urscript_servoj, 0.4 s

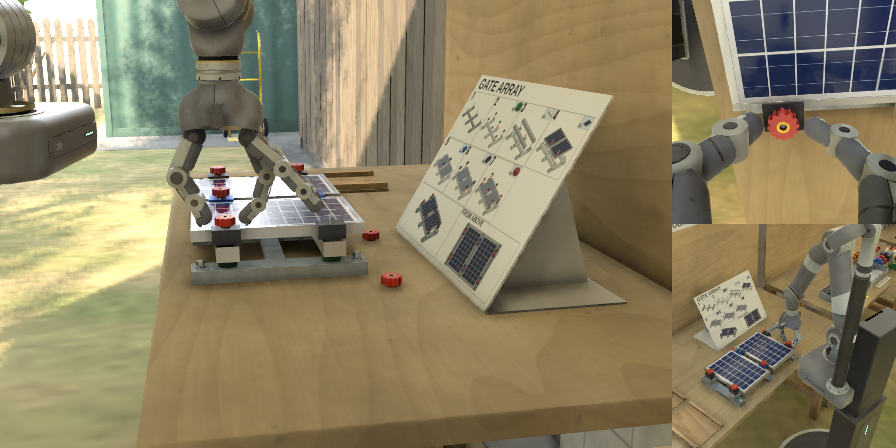R joints 1 11 -2 142 -8 31 -15, 384 -15 102, 0 0 -100, 100 7 0, 35, tips 0 -30 176, 30 122 159, 0 28 178, -30 124 157. Torso joints 803. Base. Camera 555 -1069 348, -2 97 -25, 100 1 -1
servoj([0.0176, 0.1885, -0.0275, 2.4856, -0.1339, 0.5387, -0.2596])
rq_move(196)
set_thumb([0.000, -0.030, 0.176])
set_index([0.030, 0.122, 0.159])
set_middle([0.000, 0.028, 0.178])
set_ring([-0.030, 0.124, 0.157])
set_torso([0.803])
set_base([0.000, 0.000, 0.0000])

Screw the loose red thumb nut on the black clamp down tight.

servoj([0.1595, 0.1905, 0.1228, 2.4861, -0.1928, 0.5368, -1.0216])
rq_move(195)
set_index([0.030, 0.125, 0.156])
set_ring([-0.030, 0.125, 0.157])
